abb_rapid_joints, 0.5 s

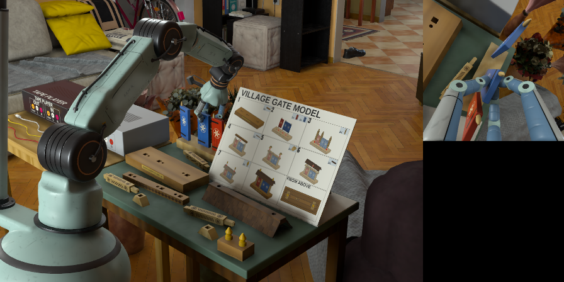R joints 1 42 65 31 60 -3, 634 104 129, 11 44 -89, 97 -23 1, 10, tips 0 -15 146, 10 8 145, -9 7 145. Torso joints 210. Base. Camera -877 -978 812, 76 53 -38, 57 -82 -1
MoveAbsJ [0.6,41.6,65.1,30.8,60.2,-2.5], vmax, fine, tool0;
g_MoveTo 10.3;
Set_thumb [0.0,-15.2,146.4];
Set_index [9.8,7.9,144.9];
Set_middle [-8.9,7.5,145.0];
Set_torso [210.3];
Set_base [0.0,0.0,0.0];

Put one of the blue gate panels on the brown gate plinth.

MoveAbsJ [0.6,40.0,63.6,30.0,62.9,-0.7], vmax, fine, tool0;
g_MoveTo 0.0;
Set_thumb [0.0,-6.8,142.7];
Set_index [5.8,2.1,141.7];
Set_middle [-4.9,0.5,142.1];
Set_base [-0.1,0.0,0.0];
